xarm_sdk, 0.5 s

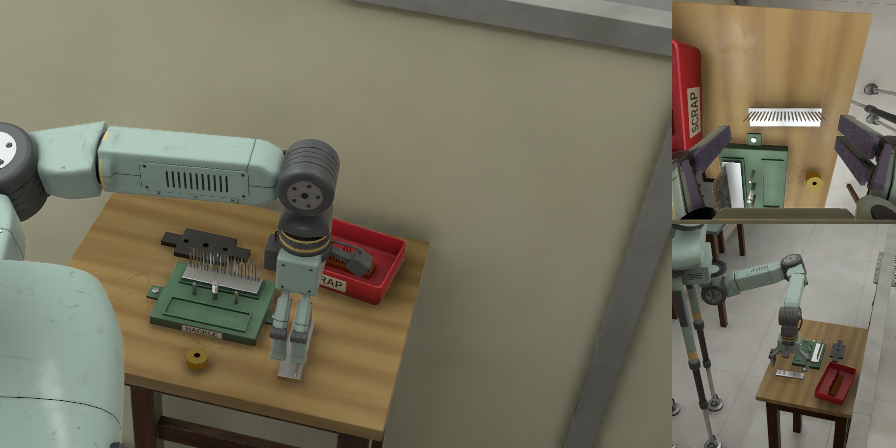R 523 -391 54, 1 0 -100, -96 29 -1, 120. Base. Camera -457 -253 1065, 75 -13 -65, -12 -99 7
arm.set_servo_cartesian([522.6, -390.9, 54.3, -179.6, 0.1, -106.8])
arm.set_gripper_position(849)
base.move(0.0, 0.0, 0.0)

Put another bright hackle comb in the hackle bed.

arm.set_servo_cartesian([521.8, -390.7, 46.6, -179.8, 0.0, -106.5])
